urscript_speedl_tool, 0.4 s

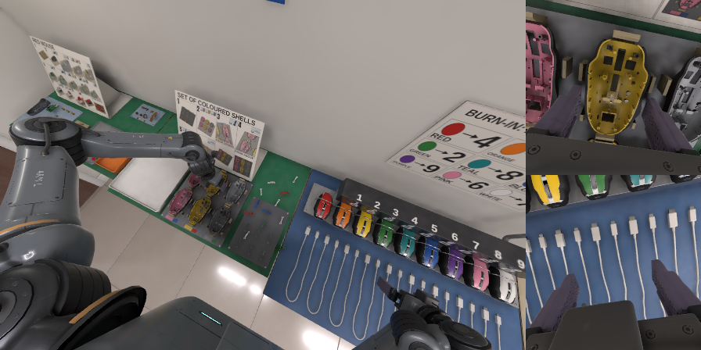R 423 646 -107, 14 94 31, 91 0 -42, 94. L -218 750 289, 0 100 1, 90 1 -43, 77. Base. Head 25 66. Camera 793, 0 91 41, 100 0 0

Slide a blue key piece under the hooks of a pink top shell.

speedl(in_tool([0.000, 0.000, 0.000, 0.00, 0.00, 0.00]), a=5) # right
rq_move(0) # right
speedl(in_tool([0.000, 0.000, -0.039, 0.00, 0.00, 0.00]), a=5) # left
rq_move(45) # left
set_base([0.000, 0.000, 0.000])
set_head([0.00, 0.00])
